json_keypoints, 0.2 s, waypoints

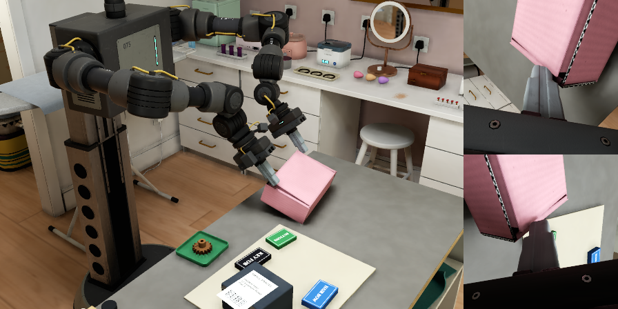R 657 -118 122, 63 6 -77, 77 0 63, 0. L 658 96 122, 63 -6 -77, -77 0 -63, 0. Base. Camera 1177 -1274 881, -44 77 -47, 88 48 -2
{"right": {"points": [580.7, -124.3, 214.5, 648.8, -117.5, 115.4, 664.3, -117.5, 128.1]}, "left": {"points": [581.8, 102.9, 214.6, 649.9, 96.1, 115.6, 665.4, 96.2, 128.2]}, "base": [0.0, 0.0, 0.000]}

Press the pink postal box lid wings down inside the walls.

{"right": {"points": [601.8, -122.2, 238.9, 652.3, -114.3, 129.9, 669.8, -114.3, 139.9]}, "left": {"points": [603.1, 101.0, 239.7, 653.4, 92.6, 130.6, 671.0, 92.6, 140.6]}, "base": [0.1, 0.0, 0.000]}
